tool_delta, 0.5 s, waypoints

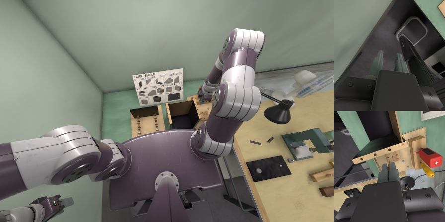R 237 728 408, 1 100 2, -5 -2 100, 6. L -394 583 -135, -1 100 -1, 77 1 64, 30. Base. Camera 1848, 0 91 42, 100 0 0

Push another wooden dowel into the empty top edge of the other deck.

R525507495501501486494 L501500500 B500500500
